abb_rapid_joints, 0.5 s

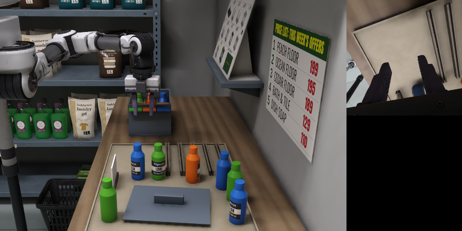R joints -84 97 80 125 -101 -94 -127, 602 133 165, 1 0 -100, 100 -10 1, 42. Torso joints 646. Base. Camera 668 -1063 587, 3 94 -34, 100 -3 1
MoveAbsJ [-83.7,97.1,80.0,125.3,-101.3,-93.7,-127.0], vmax, fine, tool0;
g_MoveTo 41.9;
Set_torso [645.6];
Set_base [0.0,0.0,0.0];

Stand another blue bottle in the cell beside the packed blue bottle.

MoveAbsJ [-68.5,98.3,79.7,130.7,-103.0,-92.3,-129.9], vmax, fine, tool0;
